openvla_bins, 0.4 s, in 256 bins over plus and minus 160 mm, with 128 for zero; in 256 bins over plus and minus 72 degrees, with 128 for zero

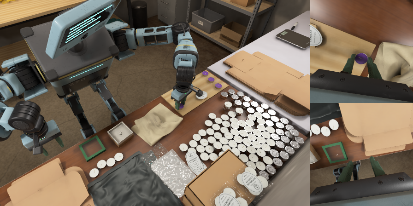R -393 175 740, 1 65 76, -80 46 -39, 50. L 132 9 992, 1 65 76, -70 55 -46, 36. Base. Camera 789, -2 -65 -76

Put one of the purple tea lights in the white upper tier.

128 128 128 128 128 128 116 123 114 108 128 128 128 73 128 128 128
